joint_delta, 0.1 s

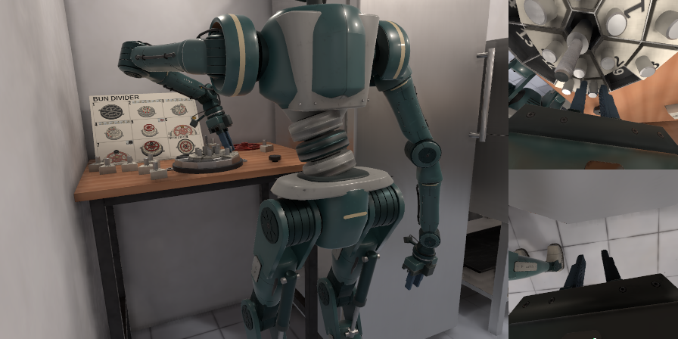R joints -9 29 -57 23 16 15 -138, 77 -428 442, 24 2 -97, 7 -100 0, 30. L joints 96 39 -113 99 -66 63 104, 420 116 937, -21 -29 -93, 80 -59 0, 23. Torso joints 439. Base. Camera -743 468 1131, 91 -35 -22, -36 -93 -4

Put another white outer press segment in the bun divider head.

L501500500501500501501507
